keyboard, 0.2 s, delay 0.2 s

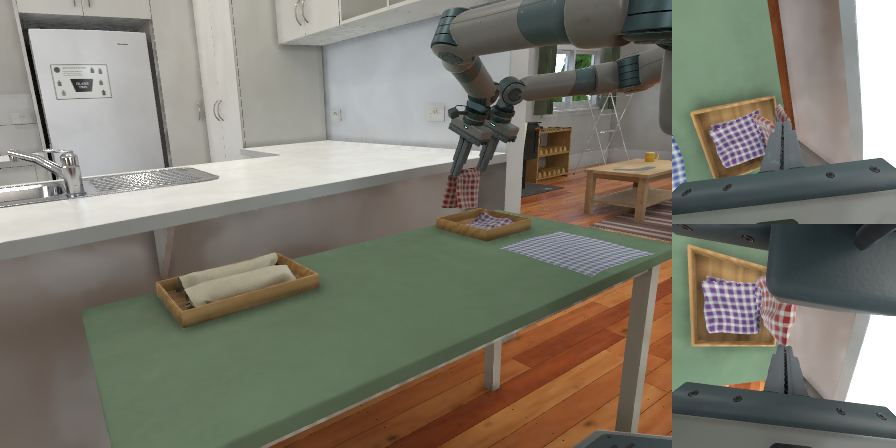R 473 224 1518, -21 92 33, -50 -39 77, 2. L 371 223 1452, -21 92 33, -49 -39 78, 2. Base. Camera 413, -1 25 97, 100 5 0

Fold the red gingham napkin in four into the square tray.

R> a10 r1 w16 L> a10 w16
